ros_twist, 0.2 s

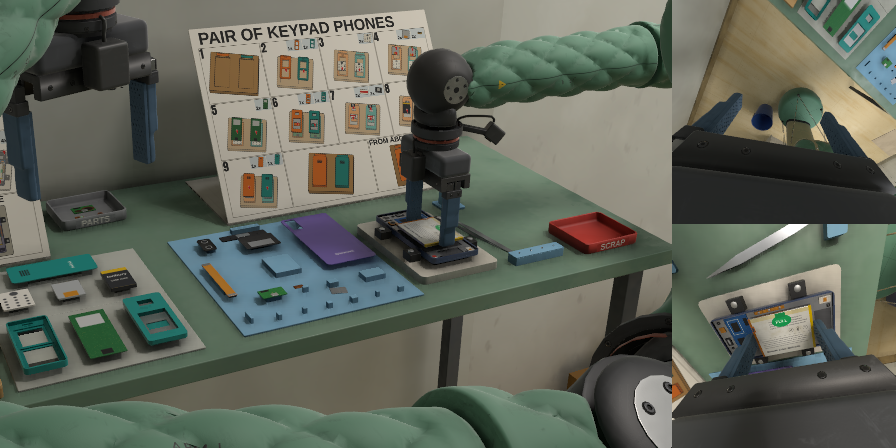R 587 -263 40, 0 0 -100, -92 39 0, 78. L 550 328 302, 0 0 -100, 0 -100 0, 110. Camera -111 798 604, 58 -71 -41, -77 -64 3

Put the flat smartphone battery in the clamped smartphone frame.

right_twist: {linear: {x: 0.002, y: 0.000, z: -0.019}, angular: {x: 0.00, y: 0.00, z: 0.00}}
right_gripper: {position: 0.076}
left_twist: {linear: {x: 0.000, y: 0.000, z: 0.000}, angular: {x: 0.00, y: 0.00, z: 0.00}}
left_gripper: {position: 0.110}
